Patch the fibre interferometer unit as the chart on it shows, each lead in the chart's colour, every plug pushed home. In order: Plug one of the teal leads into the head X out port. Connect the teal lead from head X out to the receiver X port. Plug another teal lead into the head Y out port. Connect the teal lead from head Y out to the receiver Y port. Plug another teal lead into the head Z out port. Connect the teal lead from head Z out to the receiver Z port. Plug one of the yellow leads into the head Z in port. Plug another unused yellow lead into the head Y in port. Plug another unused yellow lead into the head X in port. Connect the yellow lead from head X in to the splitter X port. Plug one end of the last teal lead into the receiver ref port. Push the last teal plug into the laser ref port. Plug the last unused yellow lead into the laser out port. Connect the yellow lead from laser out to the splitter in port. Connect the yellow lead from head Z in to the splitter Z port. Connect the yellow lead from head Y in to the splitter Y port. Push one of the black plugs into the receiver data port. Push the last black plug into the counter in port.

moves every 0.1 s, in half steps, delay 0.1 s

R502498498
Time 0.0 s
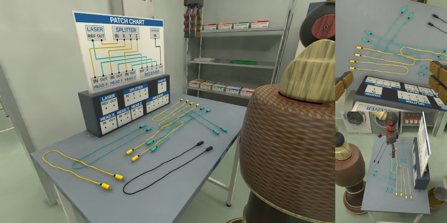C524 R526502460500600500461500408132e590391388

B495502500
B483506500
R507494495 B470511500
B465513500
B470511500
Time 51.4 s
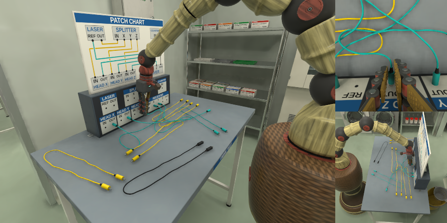C524 R463592459488599510439500421012e546465405

R486492511
R486492511
hold
R496496503
R500496500500500502500
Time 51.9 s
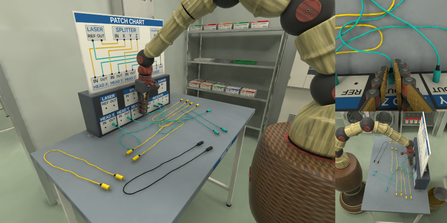C524 R462592460488599510439501421012e545467406

R502496500
hold
hold
R502496500500500502513
hold
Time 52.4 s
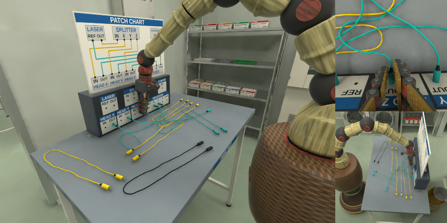C524 R462592460488599510439501421012e545466406

hold
hold
hold
hold
R505486497
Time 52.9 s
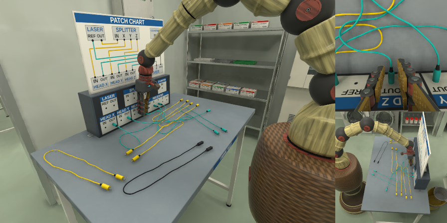C524 R462592460487599510439500421025e546466406

R511466494
R525456493498506500500
R548462495498516500500
R572474504500532498500
R595480516500552498500
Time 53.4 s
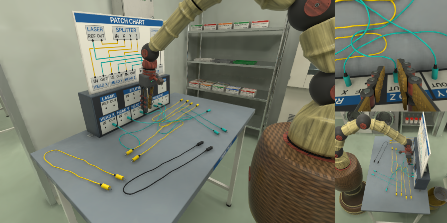C524 R469584459487599511433500426025e551460403

R611488525498568498500
R618492531498574498500
R621496535498574498500
R622498537498574498500
R622500537497574496500
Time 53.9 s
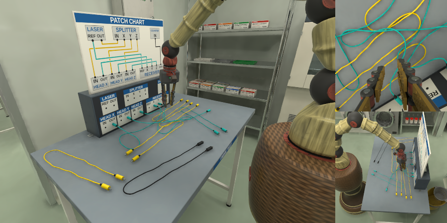C524 R498582466495599514402498478025e565451402

R620502537497574496500
R620502539498574498500
R620502539498572498500
R622506539498570498500
R620508537500568498500
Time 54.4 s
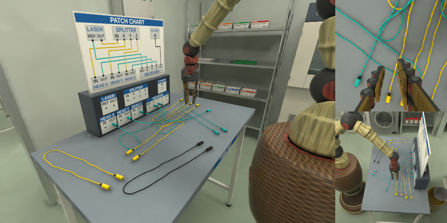C524 R533584477505599511413499549025e579447407

R613508537500564498500
R604508532500554498500
R587510526500538498500
R567510517500520500500
R543506510
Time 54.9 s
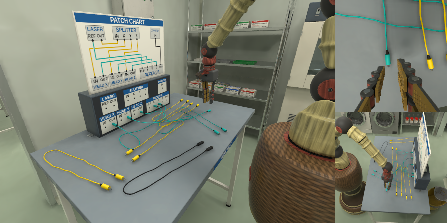C524 R556587485508599507439499579025e587447411

hold
hold
R500496498
hold
hold
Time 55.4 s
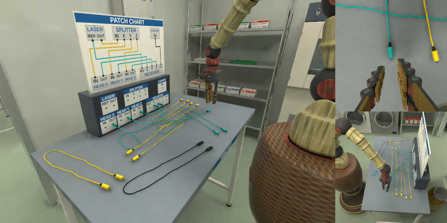C524 R560588486508599507440499580025e589447412

hold
R501496496
hold
hold
hold
R480518482502494498500
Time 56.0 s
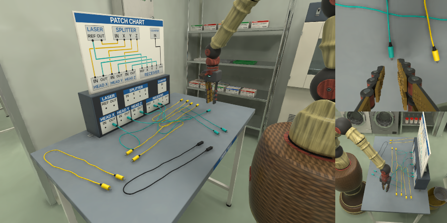C524 R560588485508599507440499580025e589447412

R463540467501488496500
R462550465501488496500
R475544476502492500500
R491532487
R499520496
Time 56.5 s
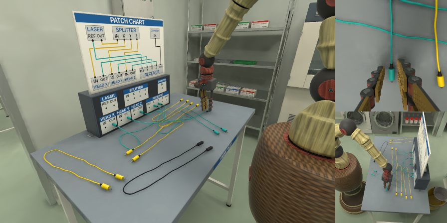C524 R552598480510599509434500575025e583451414

R502508498500500500500
hold
hold
R501500496500500500475
hold
hold
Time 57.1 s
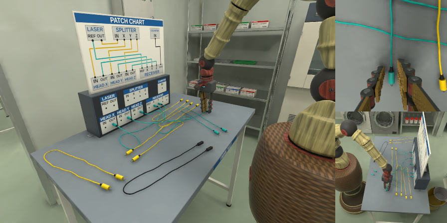C524 R552600480510599509434500575025e582453415

hold
hold
hold
hold
R502498498
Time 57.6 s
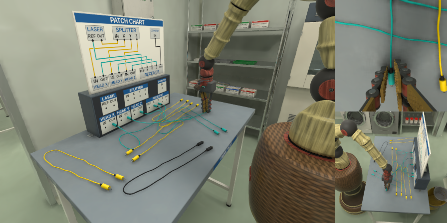C524 R552600480510599509434500575012e582453415

R500494498500498500500
R494474501500496500500
R486448503500488500500
R466434505500464500500
R448436506502440500500
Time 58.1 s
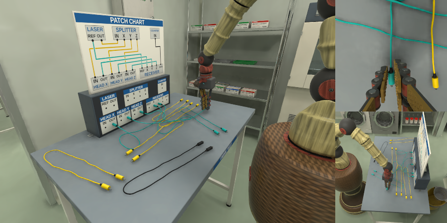C524 R550594480509599509429500570012e583451413

R433450509502424500500
R423464511500418500500
R419478514500414500500
R418486516500414502500
R418496516500414502500
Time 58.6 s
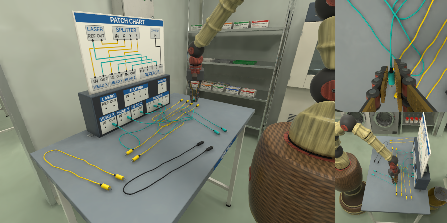C524 R531584484502599514400501505012e580448410

R414502517500414502500
R409512522502414502500
R407520527503416504500
R412526530501428504500
R421524532501444504500
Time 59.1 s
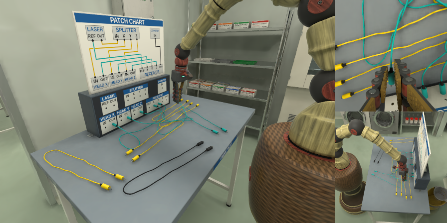C524 R507588490491599511425501434012e569456416

R442520528500468502500
R464510522
R484502509
hold
R502496498
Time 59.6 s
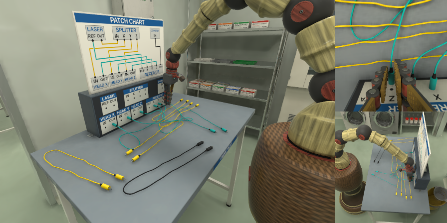C524 R495592496489599509439500421012e562466423

hold
hold
hold
R498496500502500502500
R495496503
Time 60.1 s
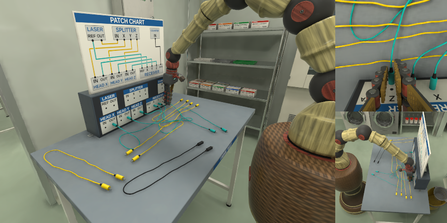C524 R495592497488599509439500421012e562466424

R491496506502500502500
R489494506
R487490509502500502500
R484490511503500504500
R484490511
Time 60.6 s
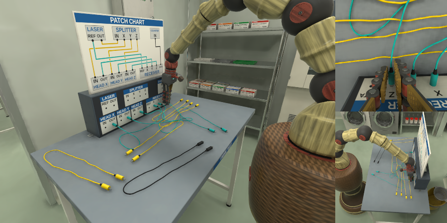C524 R493592498488599510439501421012e560468425

R484490511
hold
hold
R495494503
R498494500503500504500
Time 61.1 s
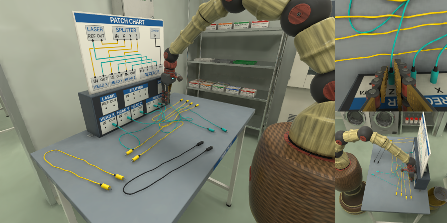C524 R492592499488599510439500421012e560468425

R500494500502500502500
hold
hold
R502496498500500500500
hold
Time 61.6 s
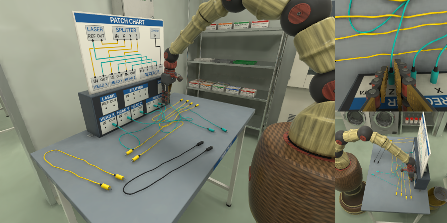C524 R492592499488599510439501421012e560468425

hold
hold
R502496498500500500513
hold
hold
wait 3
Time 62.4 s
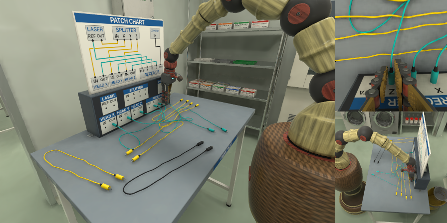C524 R492592499488599510439500420016e560468425

hold
hold
R501494496
R505480493500500502500
R511462492500502502500
R529456492500514500500
